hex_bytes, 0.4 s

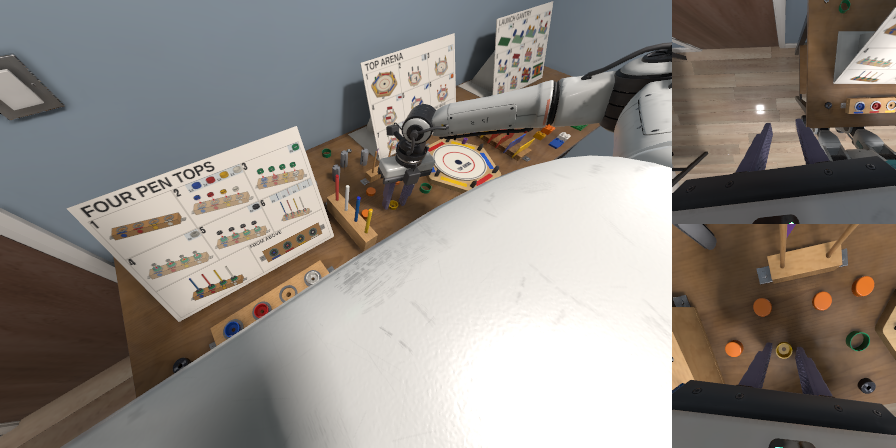R 177 538 434, 0 100 0, 97 0 26, 44. L -492 249 -80, 0 100 0, 75 0 66, 44. Base. Head -34 57. Camera 558, 0 83 55, 100 0 0

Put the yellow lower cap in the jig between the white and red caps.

80280282A80D8027FFA83800800800800800800A83800800800800800
